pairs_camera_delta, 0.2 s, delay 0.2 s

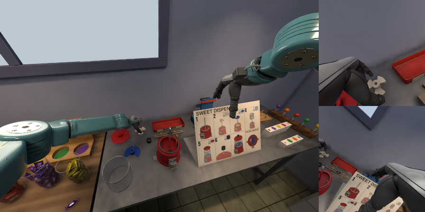R 229 -7 385, 0 82 58, 0 -58 82, 96, tips 15 -12 123, 21 106 124, 4 106 125. L -132 143 719, 39 68 63, 30 55 -78, 38, tips 15 -10 124, 16 -83 125, 6 -44 75. Base. Camera 599, 0 -82 -58

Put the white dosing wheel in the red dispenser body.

R: position x=+0 y=+0 z=+0 | L: position x=+0 y=+0 z=+5 grip=-1 thumb thumb_x=+0 thumb_y=-1 thumb_z=+0 index index_x=+0 index_y=+1 index_z=+0 middle middle_x=+0 middle_y=+0 middle_z=+0 | base forward=+0 left=+0 turn_left=+0.0
